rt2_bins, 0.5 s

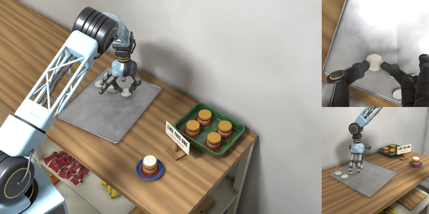R 760 400 909, 0 1 -100, -74 67 1, 27, tips 0 -26 175, 30 111 168, 0 24 177, -30 112 167. Base. Camera -40 -786 2195, 46 54 -70, 76 -64 1

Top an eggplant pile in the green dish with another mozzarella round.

0 154 62 167 128 128 128 235 128 128 128 128 124 130 128 128 128 128 123 131 128 128 128
